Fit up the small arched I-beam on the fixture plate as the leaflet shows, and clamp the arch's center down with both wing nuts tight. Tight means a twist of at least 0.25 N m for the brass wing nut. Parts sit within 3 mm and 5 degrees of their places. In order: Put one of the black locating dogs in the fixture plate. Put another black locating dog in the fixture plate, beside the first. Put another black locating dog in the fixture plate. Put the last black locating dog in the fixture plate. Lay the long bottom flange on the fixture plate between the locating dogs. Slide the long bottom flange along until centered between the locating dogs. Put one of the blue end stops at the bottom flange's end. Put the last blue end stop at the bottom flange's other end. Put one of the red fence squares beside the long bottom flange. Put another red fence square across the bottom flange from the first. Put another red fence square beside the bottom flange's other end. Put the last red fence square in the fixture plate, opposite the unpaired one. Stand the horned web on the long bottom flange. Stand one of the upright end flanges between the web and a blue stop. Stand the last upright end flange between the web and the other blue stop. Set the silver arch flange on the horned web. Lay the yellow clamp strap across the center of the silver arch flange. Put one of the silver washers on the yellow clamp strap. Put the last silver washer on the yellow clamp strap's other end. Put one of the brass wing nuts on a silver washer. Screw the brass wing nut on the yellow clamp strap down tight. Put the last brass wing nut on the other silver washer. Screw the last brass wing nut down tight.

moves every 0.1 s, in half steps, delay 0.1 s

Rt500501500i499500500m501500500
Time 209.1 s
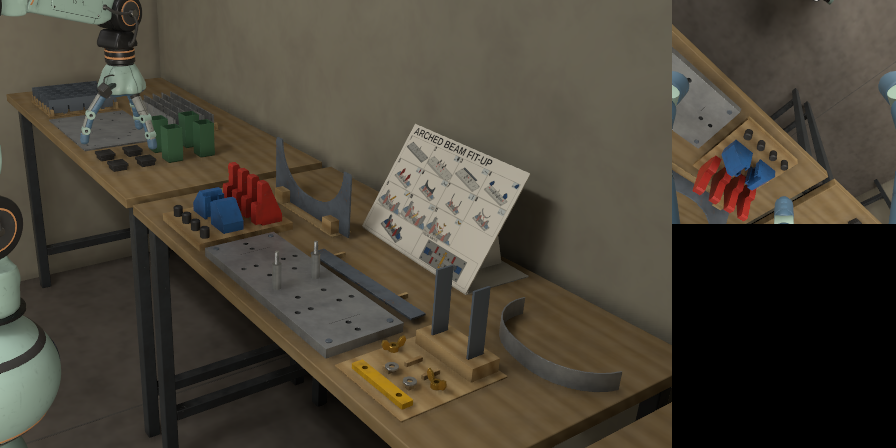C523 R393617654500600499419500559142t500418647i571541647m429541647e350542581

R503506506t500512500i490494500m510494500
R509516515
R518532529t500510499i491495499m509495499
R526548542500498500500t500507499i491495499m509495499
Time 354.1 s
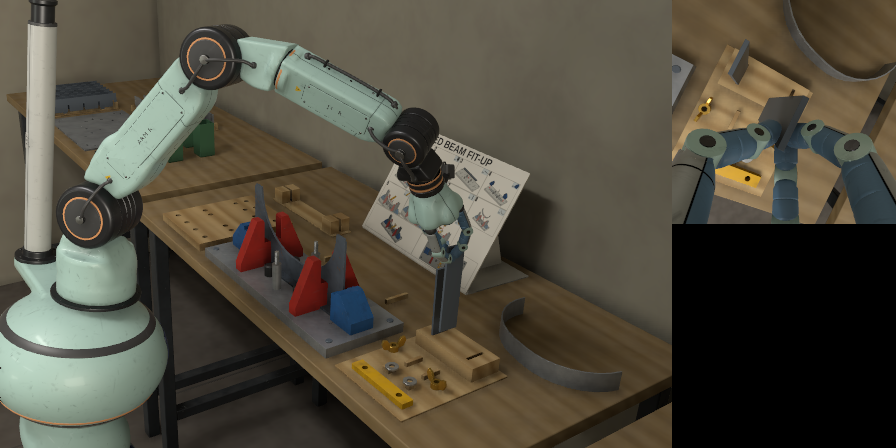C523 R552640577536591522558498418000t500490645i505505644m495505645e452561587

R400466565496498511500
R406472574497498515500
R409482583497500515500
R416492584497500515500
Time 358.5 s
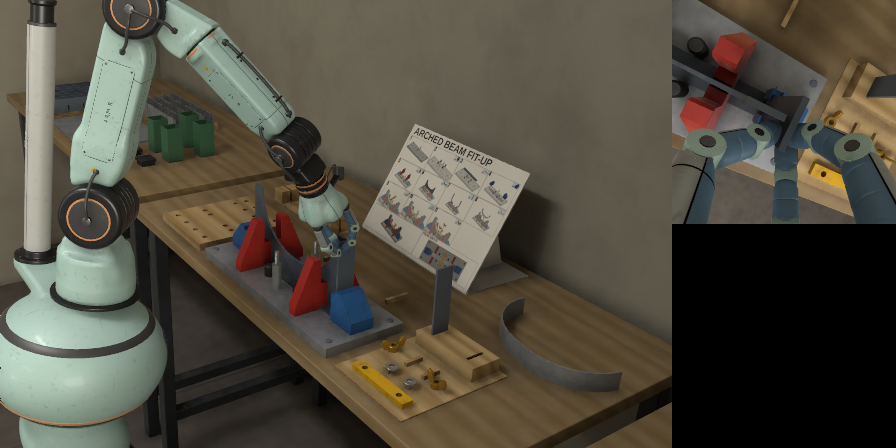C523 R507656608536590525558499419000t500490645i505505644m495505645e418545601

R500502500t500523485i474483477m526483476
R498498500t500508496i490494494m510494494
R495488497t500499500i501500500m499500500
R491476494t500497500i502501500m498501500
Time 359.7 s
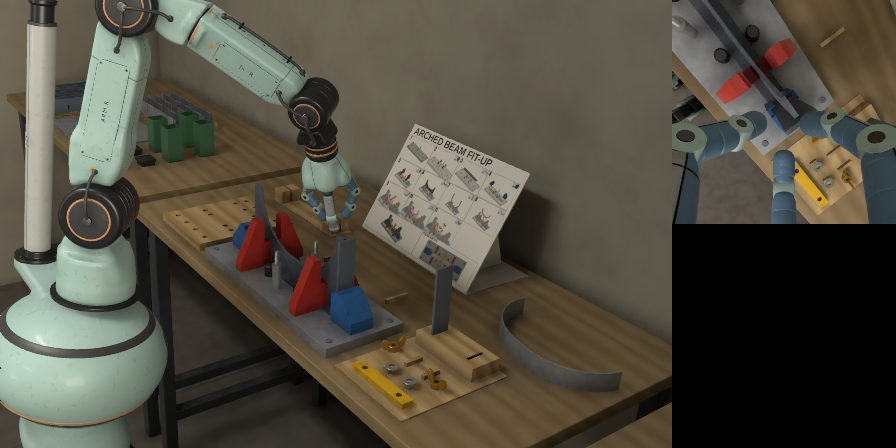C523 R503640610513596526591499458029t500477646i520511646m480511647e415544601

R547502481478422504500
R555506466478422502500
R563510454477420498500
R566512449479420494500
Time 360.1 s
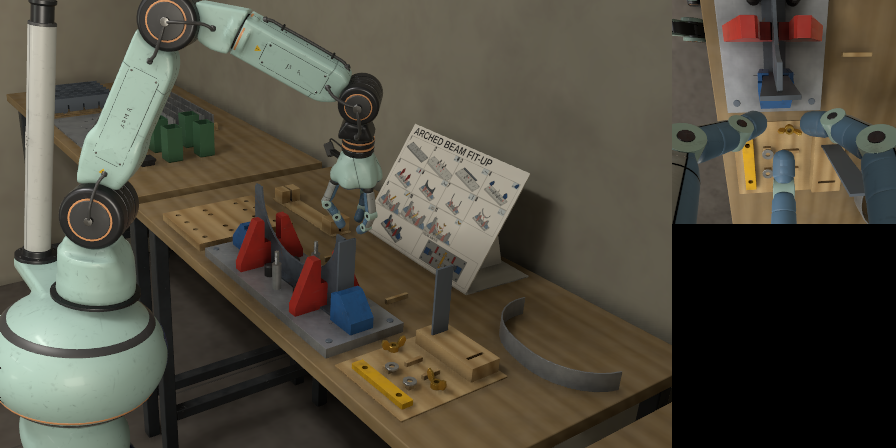C523 R514641604498599513599500517030t500477646i520511646m480511647e431549601

R566512449478420492500
R566514447479420487500
R565514454483422483500
R562512460484422480500
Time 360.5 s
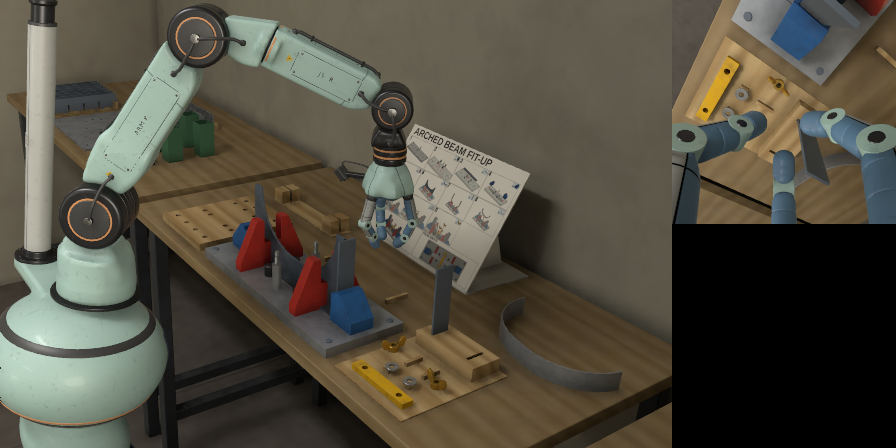C523 R527643594500600499576501565030t500477646i520511646m480511647e444555599

R556512472486422478500
R550514483490424477500
R544512494492422477500
R537512503496424476500
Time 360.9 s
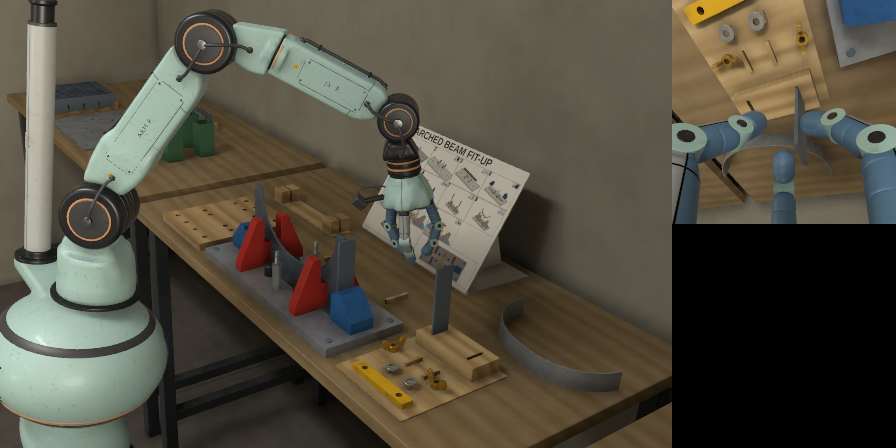C523 R541647587519598496519501598030t500477646i520511646m480511647e447557598

R528514511500430478500
R523516514502436479500
R519518515503440481500
R517518513505446483500
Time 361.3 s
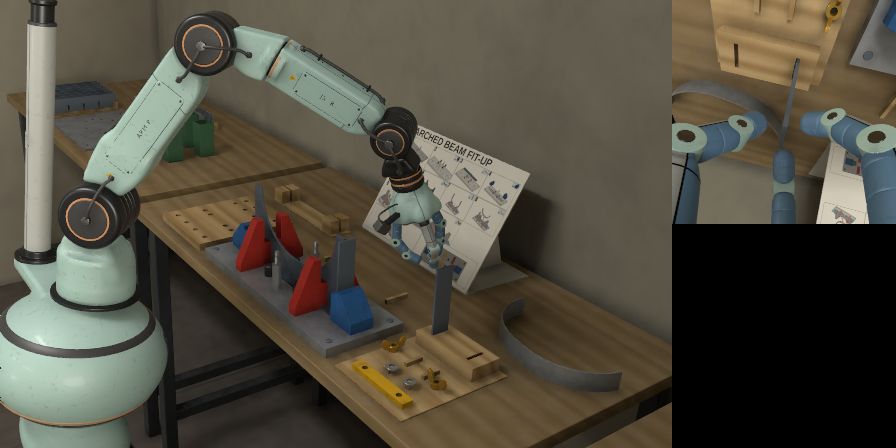C523 R547650590532594509468501595030t500477646i520511646m480511647e448558596

R510516508506458489500
R507512503504470491500
R502506502
R500504502500496498500
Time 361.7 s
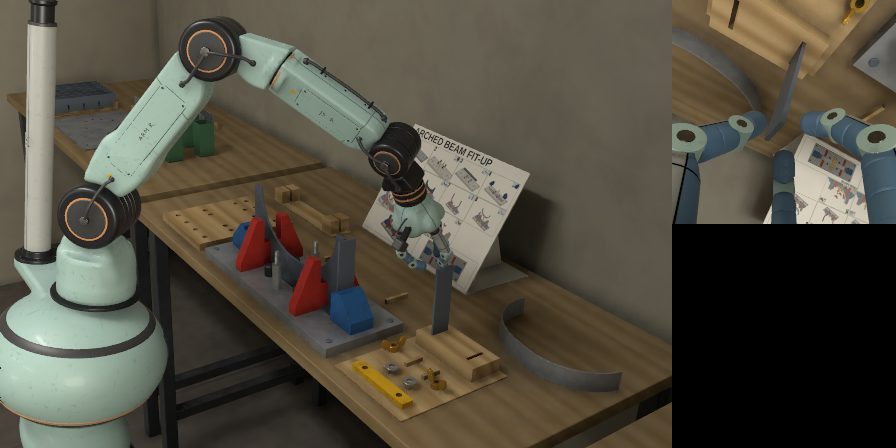C523 R550653592535591522443502582030t500477646i520511646m480511647e450559594

R500500500
hold
hold
hold
R502508502
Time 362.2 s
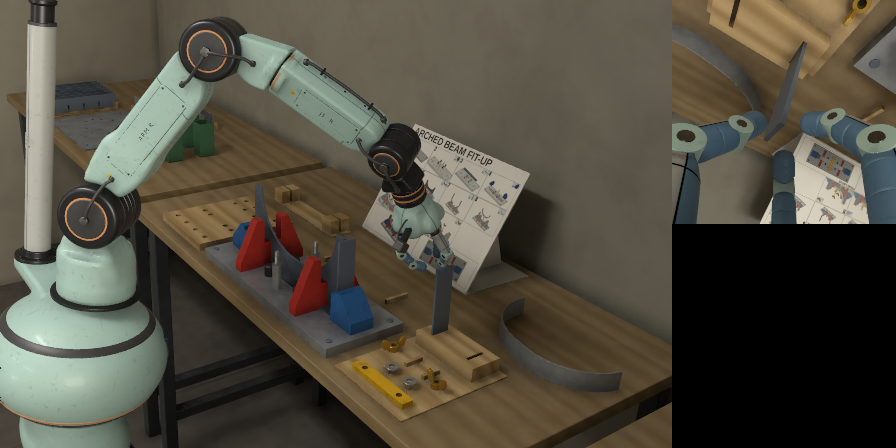C523 R550653592536591522442503582030t500477646i520511646m480511647e450559593

R505518505
R509526506502500502500
R512530508
R511526506
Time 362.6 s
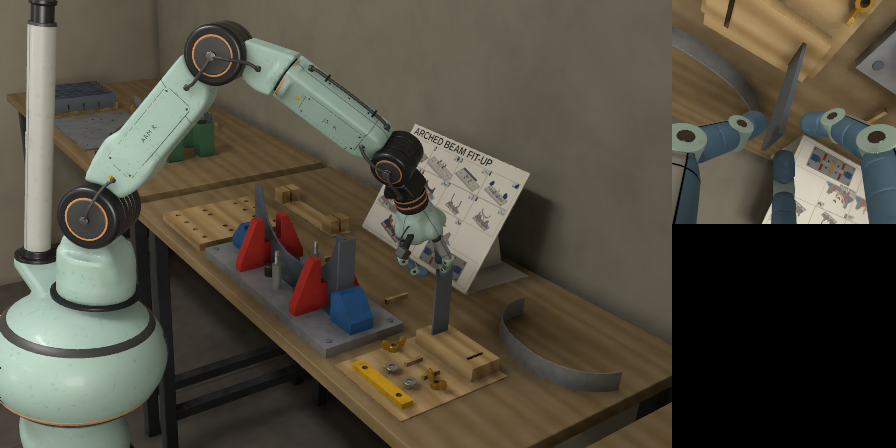C523 R551657593535591523442501582030t500477646i520511646m480511647e453561593

R507520507
R505510503
hold
hold
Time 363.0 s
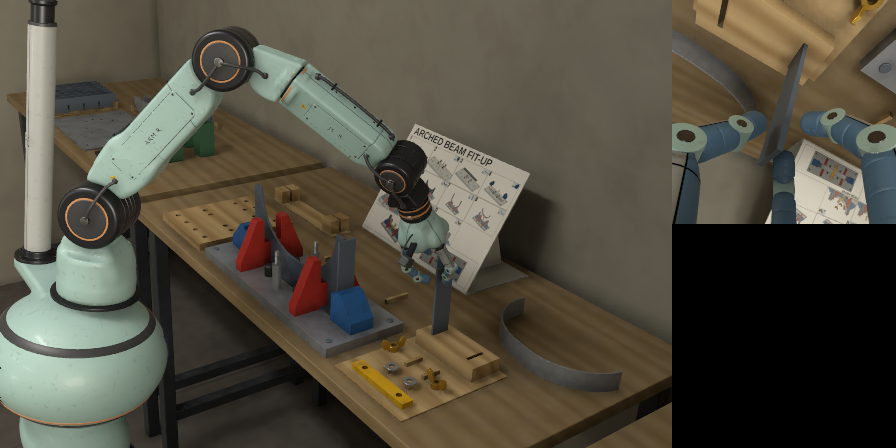C523 R553661594535591523442501582030t500477646i520511646m480511647e456563593

hold
Rt500505500i496498500m505497500
hold
Rt500505500i496498500m505497500
Rt500505500i496497500m505497500
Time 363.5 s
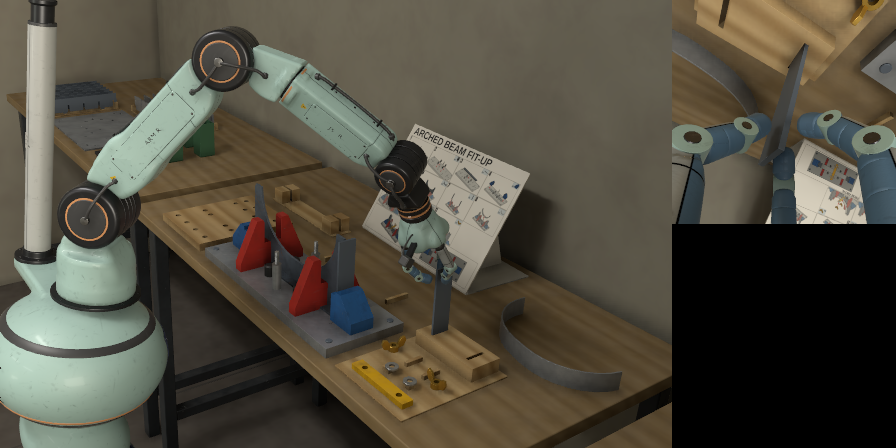C523 R553661594535591523442501582022t500481647i517510647m484509647e456563593

Rt500505500i496497500m505497500
Rt500505500i496497500m505497500
Rt500505500i495498500m505497499
Rt500505500i495498500m505497499
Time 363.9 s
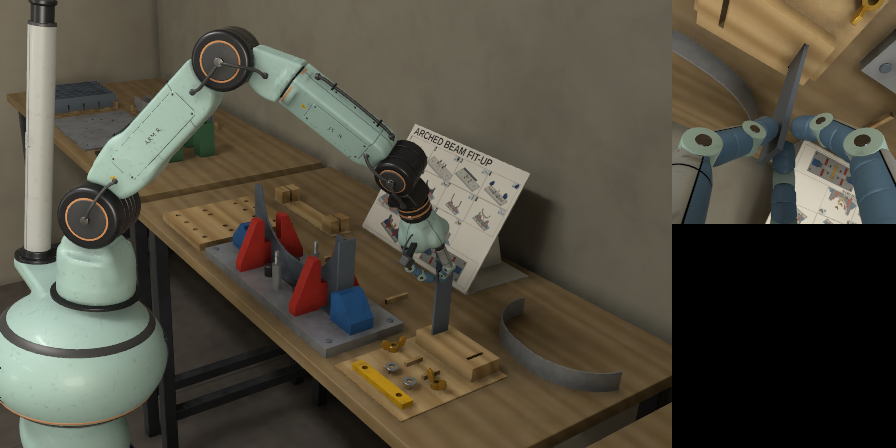C523 R553661594535591523442501582011t500487647i512507647m489506647e456563593

Rt500499500i495498500m506497500
Rt500499499i499499499m505496499
Rt500503499i498498499m502498499
Rt500517492i484490489m514491489
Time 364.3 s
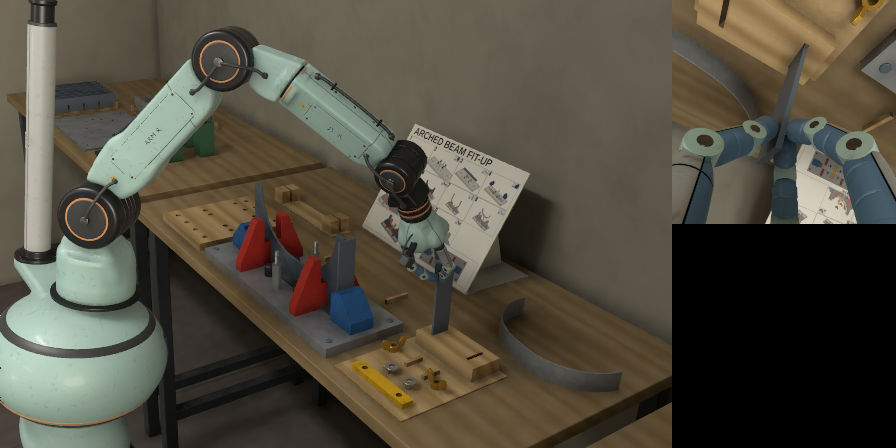C523 R553661594535591523442501582006t500486647i509505647m493505648e455563593

Rt500528484i472483477m527483476
Rt500533476i465478464m534478463
Ri467479465
Ri467479465
R498490500t500531477m534478463
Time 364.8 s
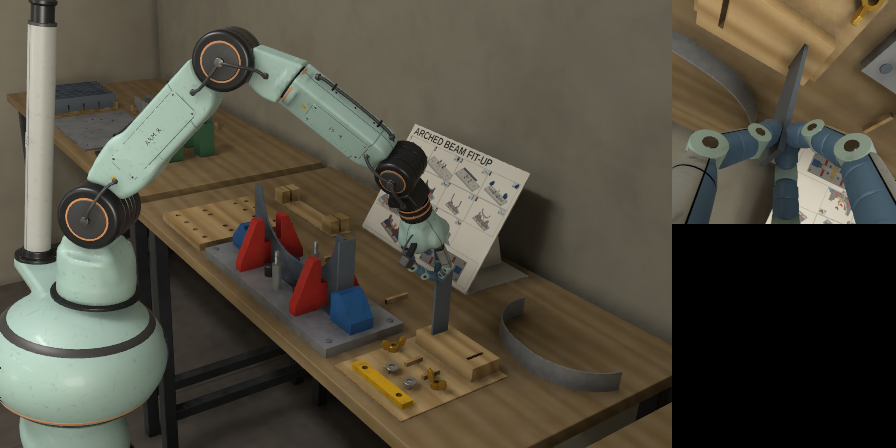C523 R553661594535591523442501582000t500490646i505505645m495505646e456563593

R500476500m534478464
R500462500
R498450500
R493444507
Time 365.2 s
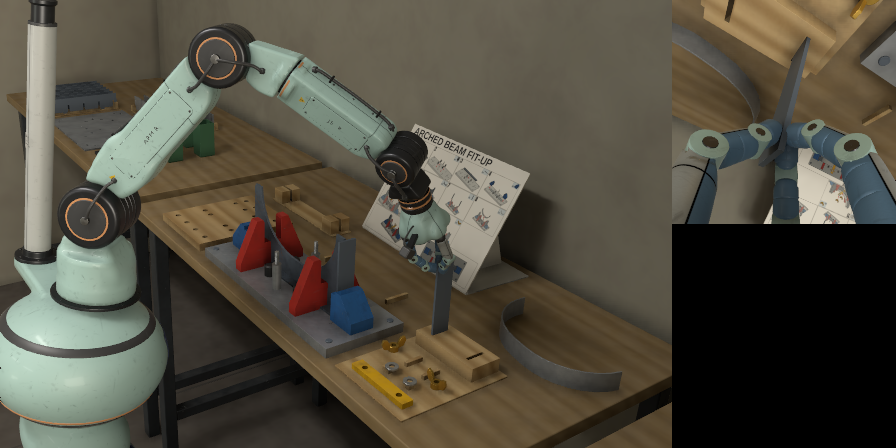C523 R553655594535591523442501582000t500490646i505505645m495505646e454562594

R484442521498500502500
R469444542
R453450563
R438456582
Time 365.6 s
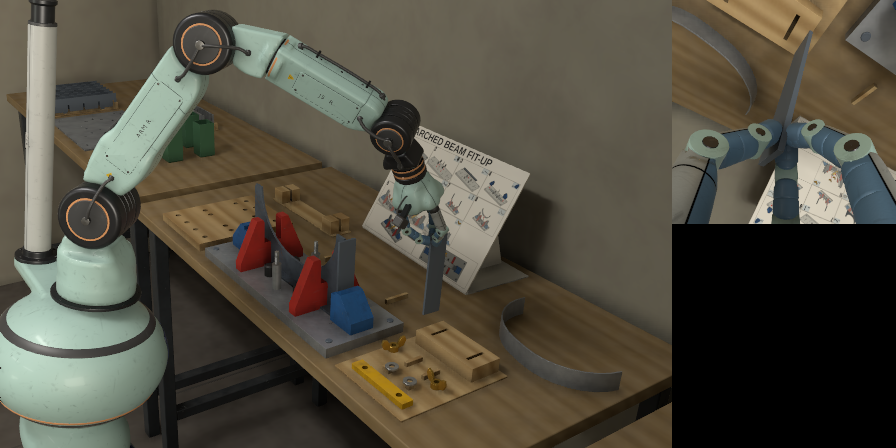C523 R548643600534591522442502582000t500491646i505505645m495505646e447557596

R431462590500498502500
R429468592
R428470594
R428474594
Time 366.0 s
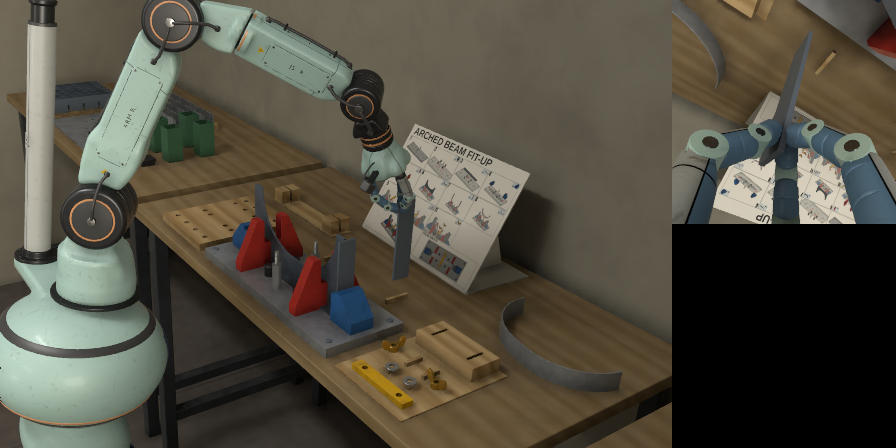C523 R533636620534592522442502581000t500491646i505505645m495505646e432549603

R428476594500500502500
R426478595
R426478595
R424480595
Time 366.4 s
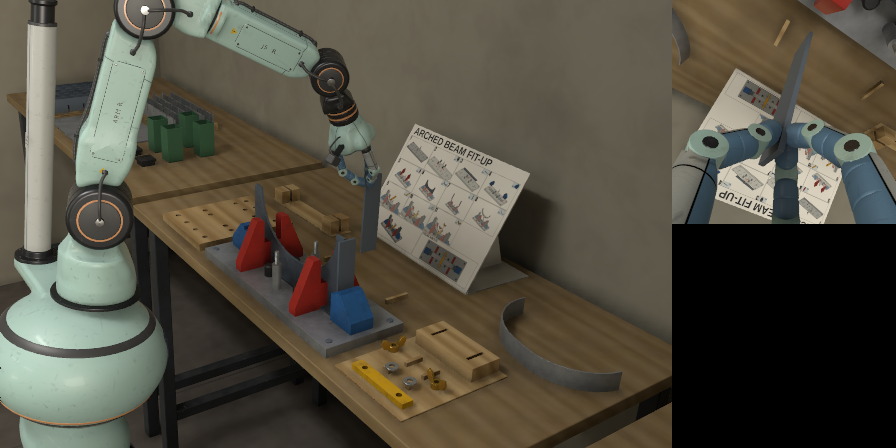C523 R517631640534592521443502582000t500491646i505505645m495505646e419545605

R424480595
R425482593
R423484593502498502500
R419484592
